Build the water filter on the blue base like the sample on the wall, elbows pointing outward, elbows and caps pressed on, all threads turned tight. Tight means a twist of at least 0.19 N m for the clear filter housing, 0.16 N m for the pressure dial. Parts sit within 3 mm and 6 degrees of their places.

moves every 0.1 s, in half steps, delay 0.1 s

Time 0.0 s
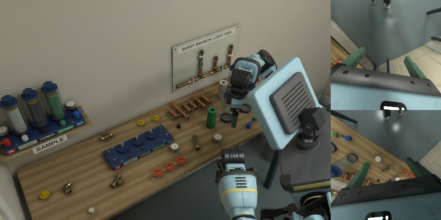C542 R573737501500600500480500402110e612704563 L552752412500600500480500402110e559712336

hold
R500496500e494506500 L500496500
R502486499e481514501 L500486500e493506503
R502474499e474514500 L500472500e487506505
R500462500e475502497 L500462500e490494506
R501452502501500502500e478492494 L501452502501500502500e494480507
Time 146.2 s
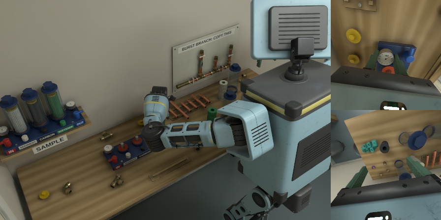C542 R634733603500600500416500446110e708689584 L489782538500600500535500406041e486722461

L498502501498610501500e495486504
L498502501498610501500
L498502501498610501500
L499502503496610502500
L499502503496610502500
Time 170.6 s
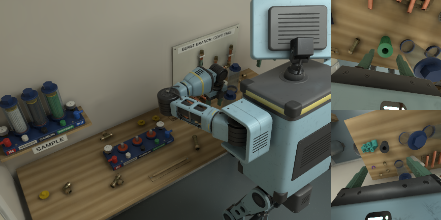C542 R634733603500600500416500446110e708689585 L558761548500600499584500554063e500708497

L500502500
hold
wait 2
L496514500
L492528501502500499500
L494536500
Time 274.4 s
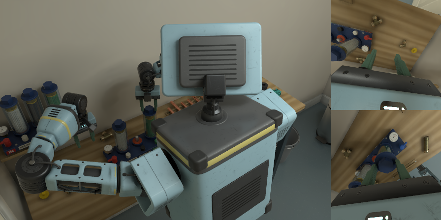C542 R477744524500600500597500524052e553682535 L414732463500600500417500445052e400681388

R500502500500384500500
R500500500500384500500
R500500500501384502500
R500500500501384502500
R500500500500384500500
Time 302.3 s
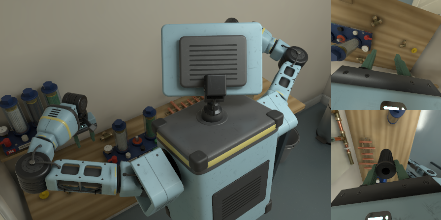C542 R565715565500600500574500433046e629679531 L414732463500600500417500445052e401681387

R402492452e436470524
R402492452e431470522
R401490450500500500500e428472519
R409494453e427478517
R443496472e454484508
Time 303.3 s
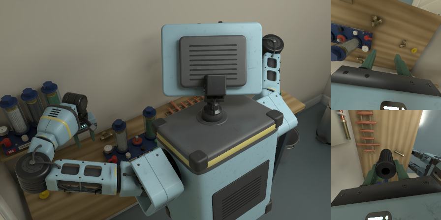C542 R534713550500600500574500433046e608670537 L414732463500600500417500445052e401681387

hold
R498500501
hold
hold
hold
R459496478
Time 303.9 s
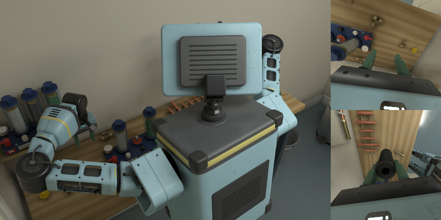C542 R533713550500600500574500433046e608670537 L414732463500600500417500445052e401681387

R418492458
R399492449
R400492451
R401492450
R404492451
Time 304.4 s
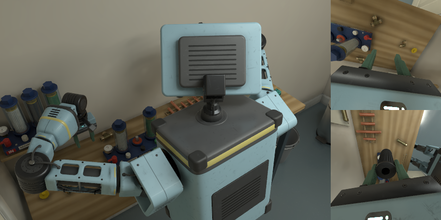C542 R508711538500600500574500433046e584666538 L414732463500600500417500444052e400681387

R404492451
R401494450e404484473
R401494450
R404494451
R404504451
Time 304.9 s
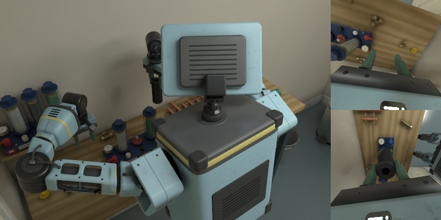C542 R484710526500600500574500433046e563663532 L414732463500600500417500445052e401681387

R405516453
R415540457
R429564464
R451586477
R471598488500502500500
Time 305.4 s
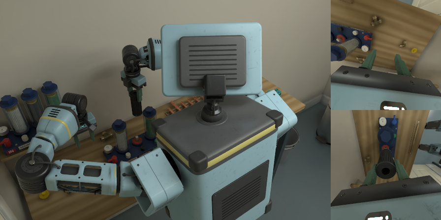C542 R461723515500600500574500433046e537670521 L414732463500600500417500445052e401681387

R488604496
R496602500
R501588502
R503570501
R500548500
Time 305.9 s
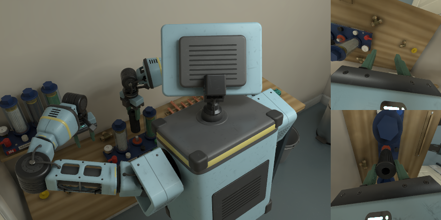C542 R459748514500600500574500432046e535683523 L414732463500600500417500445052e401681387

R500532500
R500516500
R500508500
hold
R500502500
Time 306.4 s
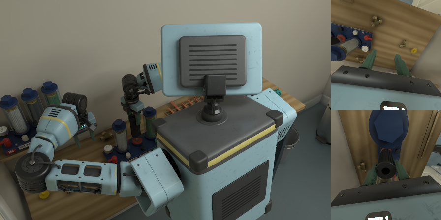C542 R459753514500600500574500432046e534685523 L414732463500600500417500445052e401681387

hold
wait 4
R502498499
hold
hold
hold
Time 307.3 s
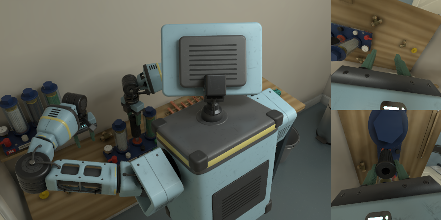C542 R459753514500600500574500432046e534685523 L414732463500600500417500445052e401681387

R502504499
R502510499501500502500
R502520499
R500528500
R500530500
R500526500
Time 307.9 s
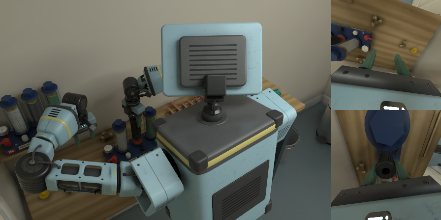C542 R459757514500600500574500432046e535687523 L414732463500600500417500445052e401681387

R500518500
R500514500
hold
hold
R500520500
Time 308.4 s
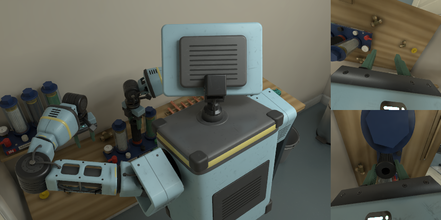C542 R459760514500600500574500432046e534689523 L414732463500600500417500445052e401681388

R500532500
R500538500
R500536500
R501528502
R501528502
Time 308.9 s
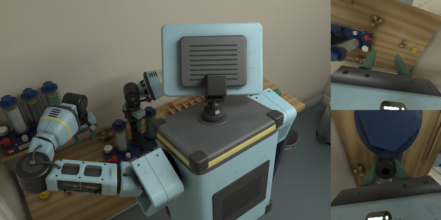C542 R459764513499600501574501432046e534691523 L414732463500600500417500445052e401681387

hold
hold
R501518502
R501510502498500501516
R501506502
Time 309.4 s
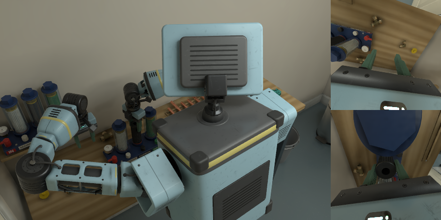C542 R459764513499600500574501432046e534691523 L414732463500600500417500445052e400681388

R501500502
R500492500500500500500
hold
hold
hold
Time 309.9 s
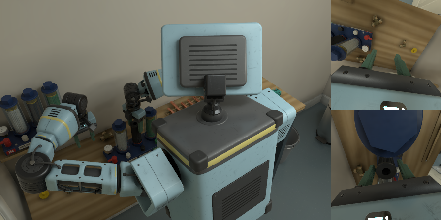C542 R459764514500600500574500432062e534691523 L414732463500600500417500445052e401681387

hold
R500500500
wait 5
R500502500
hold
hold
R500502500
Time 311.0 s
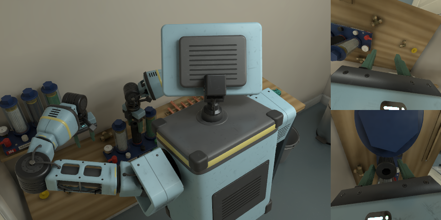C542 R459764514500600500574500432062e534691523 L414732463500600500417500445052e401681387

hold
R500498500
R500476500
R502452499
R505424502500494500500
R510404504499486498500
R524400510500468500500
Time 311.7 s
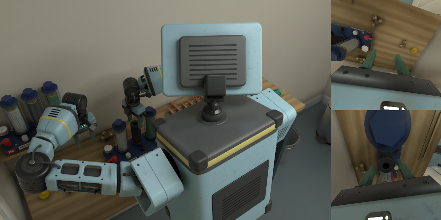C542 R460751514500600500576500435062e536683524 L414732463500600500417500445052e401681387

R538410514500448500500
R550438522500432500500
R557466524500422500500
R560488525499416498500
R559496528500416500500
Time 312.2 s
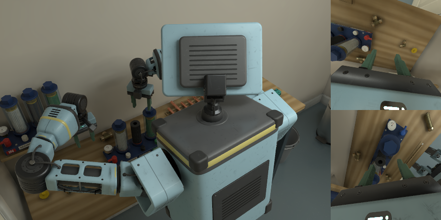C542 R472734519500600500599500486062e550676531 L414732463500600500417500445052e401681387

R559500528500416500500e558502530
R560500525500416500500e558502526 L497502499500500500478
R560500525500416500500e557506524 L484512492
R558498526500418500500 L465524484
R558502526500418500500 L444544475
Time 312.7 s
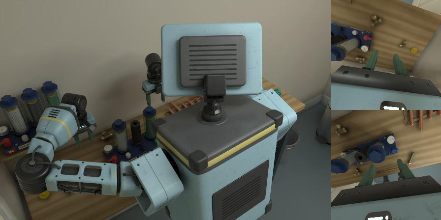C542 R489733526500600500579500561062e566678539 L412734462500600500417500445030e400683385

R558498526500416500500 L429552469
R560498525500416500500 L421558466501502502500
R561498527502416499500 L421560466
R561500527502416499500 L421560466
R558500526500416500500e561506505 L421558466498500501500
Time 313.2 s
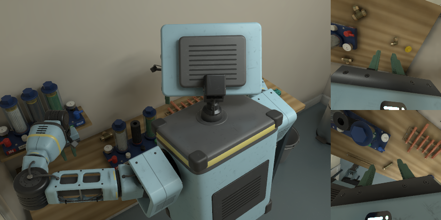C542 R505733533500600501513499599062e583681542 L392749454500600500416500445030e401690377

R558500526499416498500 L421558466
R561500527500416500500 L421558466500502500500e500510496
R561500527500416500500 L420560464e499510503
R560498525500416500500 L423558467
R558498526500416500500 L434568471
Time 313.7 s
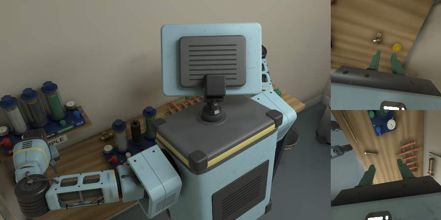C542 R521733540500600500439499579062e600684542 L370765445501600500416501446030e400694376

R558500526500416500500 L450574478499502503500
R561500527500416500500 L471568488
R561500527500416500500e555504486 L490558496
R560500525500416500500 L497542499
R560498525500418500500 L499528498
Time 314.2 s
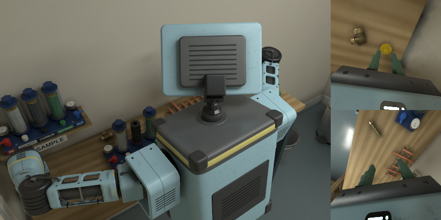C542 R538733547499600500401499513062e616687539 L361782441500600500416500446030e400700381

R557498524502420499500 L500516500
R553500524502424499500 L501508502
R540500518500442500500
R527500513500462500500
R513500505500480500500 L500500500
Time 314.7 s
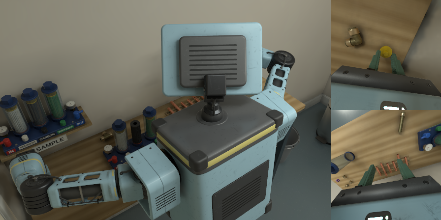C542 R551732552499600500413499451062e626689534 L361785441500600500416500446030e400701382

hold
hold
hold
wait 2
R498498501
hold
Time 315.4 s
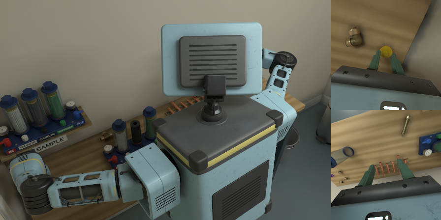C542 R552732553499600500416499446062e626689534 L361785441500600500416500446030e400701382

hold
hold
L495514504
L492526508
L495530504499500498500
L499526503
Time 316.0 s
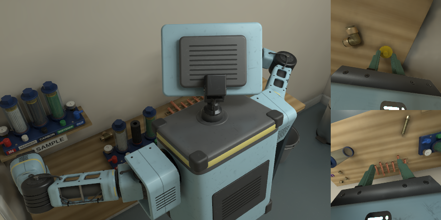C542 R552732553499600500416499446062e626689534 L360789442500600500416500446030e400703385

L500516500
hold
hold
L500500500500500500470
hold
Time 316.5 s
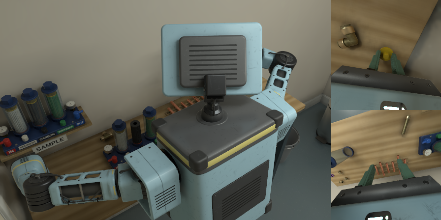C542 R552732553499600500416499446062e626689534 L360792442501600500416500446023e400703386

hold
hold
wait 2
L500478500501500502500e498484494
L500450500
L502420504
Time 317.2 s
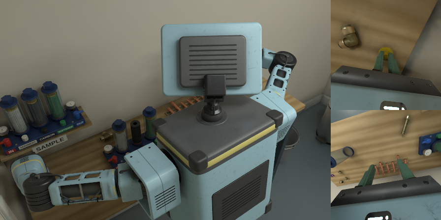C542 R552732553499600500416499446062e626689534 L360788442500600500416500446014e400700384

R502500499 L507404506
L519400514
L531404524
L545412536
L558424545e499472509
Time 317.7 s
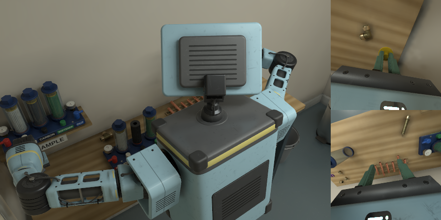C542 R552732552499600500416499446062e626690534 L365763446499600500416500446014e400693379

L572442555e499474518
L579456560500498500500e498478527
L584466561e499482533
L584468561e498484538
L584472561501500497500e499482546
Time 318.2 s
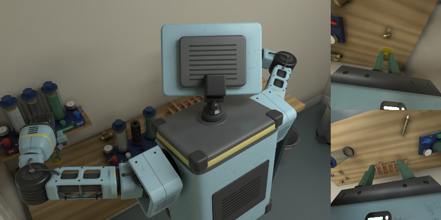C542 R552732553499600500416500446062e626689534 L385749461499600500416499446014e400687386

L584472563e500482552
L583468565e503478559
L584472561e505480565
L584470563e509478563
L584470561e513476568
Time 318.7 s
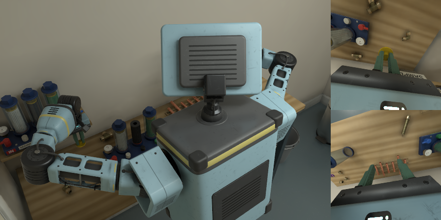C542 R552732553499600500416500446062e626690534 L408741477500600500416500446014e401682403

L584472561e518476570
L584472563e522478573
L584470563502500499500e527478575
L584472563e531480576
L584468563e538476575
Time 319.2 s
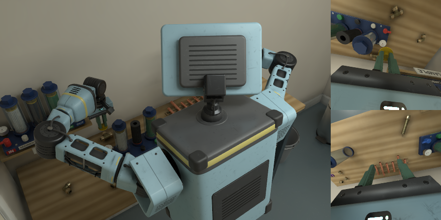C542 R552732553500600500416500446062e626690534 L431733493500600500416500446014e408676423

Re500492500 L584470563e544478575
L584476561e548482575
L581480560
L568516550
L550548538
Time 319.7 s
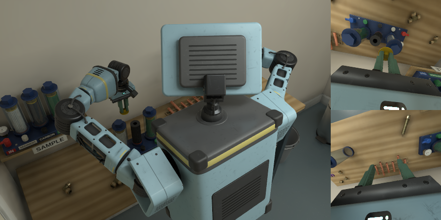C542 R552732553499600500416500446062e626689534 L454727509500600500416500446014e421672442

L525564520
L507560506
L501548497e497518503
L499532498
L500518500
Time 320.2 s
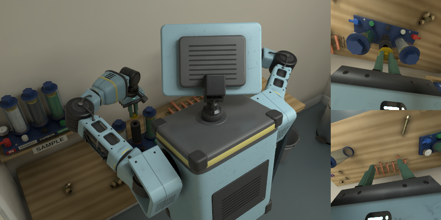C542 R552732552499600500416500446062e626689534 L459742513500600500416500446014e422679446

L500508500
L500502500
L500502500
hold
hold
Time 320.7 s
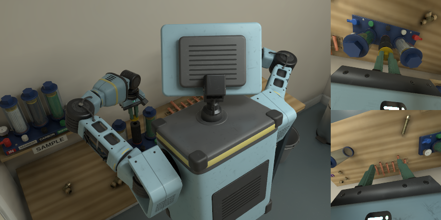C542 R552732553499600500416499446062e626689534 L459744513500600500416500446014e422679446

hold
L500504500
L501512502501502502500
L501524502
L500532500500500500500
L499532498
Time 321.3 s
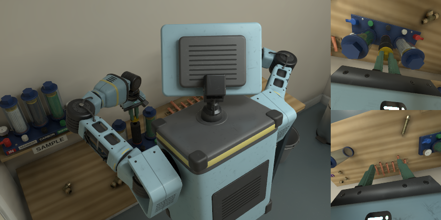C542 R552732553499600500416499446062e626689534 L459747513499600500416500446014e422682447

L499526498
L500514500
hold
hold
hold
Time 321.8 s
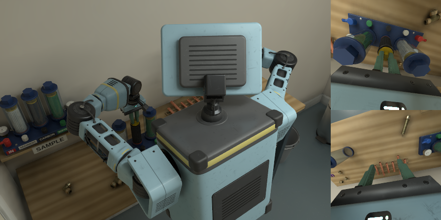C542 R552732552499600500416499446062e626689534 L459751513500600500416500446014e422683447

L500512500
L500522500
L500528500
L499528498
L499530498
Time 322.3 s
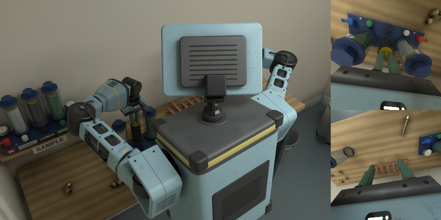C542 R552732552499600500416499446062e626689534 L459752513500600501416500446015e422684448

hold
hold
hold
L499518498
L499508498498500501516e502496499
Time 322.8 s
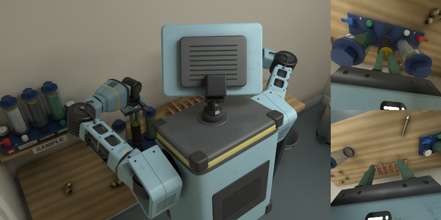C542 R552732552499600500416499446062e626689534 L459752513500600501416500446015e422685448

L499504498e503494501
L499502498e503496501
hold
L500498500
hold
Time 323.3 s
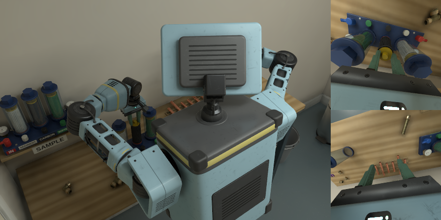C542 R552732553499600500416499446062e626689534 L459753513499600500416499446031e422684448

hold
hold
hold
R516502508499510498490 L500478500499500498500
R539504521499524498500 L498450496
R566506533499540498500 L488422488
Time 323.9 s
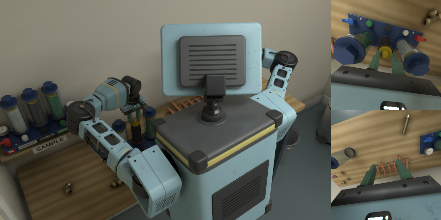C542 R556732555500600500411500454052e629689533 L459747513500600500416500446031e422681447

R585508543499552498500 L479412474
R595508547500558500500 L459424454e471460445
R598508548500560500500 L441448436499498498500e459470426
R596508549500560500500 L430474425
R597510551499560498500 L428494419
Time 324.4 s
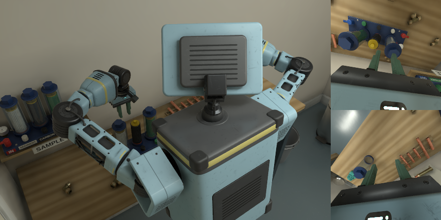C542 R581734567500600499400500505052e643692523 L447730499501600501416501446031e412673430

R599508552499560498500 L427502418
R599508550502560499500 L427506418
R593508548502558499500 L427508418e470512406
R585510543500554500500 L427506418498500501500e477510403
R564520534500540500500 L427506418
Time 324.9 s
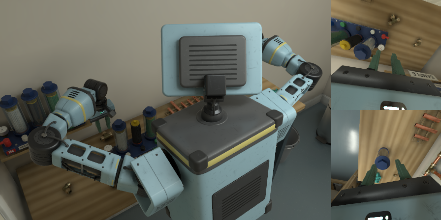C542 R605736579500600499415500553052e649694518 L428731479500600501416501446031e403676409

R541528522502524499500 L429504423
R520534511499512498500 L444508439
R506530504 L463504459
R500520500 L482502482
R500510500
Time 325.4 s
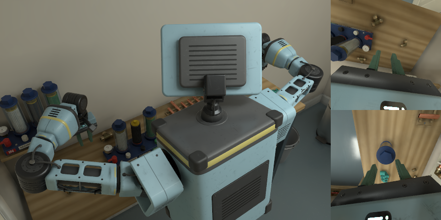C542 R612744583500600499425501566052e650695516 L413732463500600501416501446031e400682387

L500500500
R500502500
hold
R500502500
hold
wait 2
